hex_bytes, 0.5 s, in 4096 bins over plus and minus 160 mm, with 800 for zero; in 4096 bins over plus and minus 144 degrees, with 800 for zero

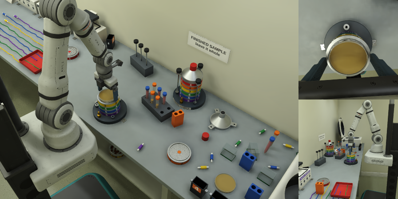R -199 1072 1063, 0 100 1, 75 0 -66, 99. Base. Camera 1203, 0 72 69, 100 0 0

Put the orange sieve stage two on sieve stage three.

801A026A28008017E5190800800800
